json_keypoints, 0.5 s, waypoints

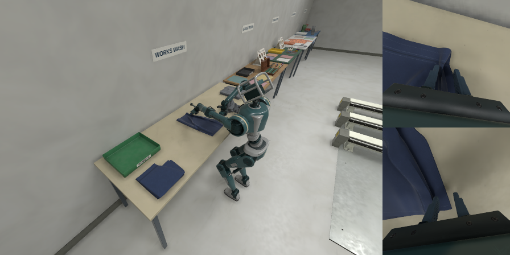R 381 -109 32, -1 4 -100, 8 -100 -4, 35. L 732 42 30, 65 6 -76, 9 -100 -1, 35. Base. Camera -383 1203 1110, 54 -56 -62, -73 -68 -2
{"right": {"points": [382.2, -114.0, 152.1, 378.7, -81.7, 33.4, 383.0, -136.0, 31.0]}, "left": {"points": [653.8, 34.0, 121.2, 734.1, 14.3, 30.0, 729.3, 68.8, 30.5]}, "base": [0.0, 0.0, 0.000]}

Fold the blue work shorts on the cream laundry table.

{"right": {"points": [381.8, -114.0, 152.2, 378.5, -87.3, 32.1, 382.8, -141.6, 32.3]}, "left": {"points": [653.3, 28.4, 120.9, 733.9, 8.6, 30.1, 729.2, 63.2, 30.5]}, "base": [0.3, 0.5, 0.000]}
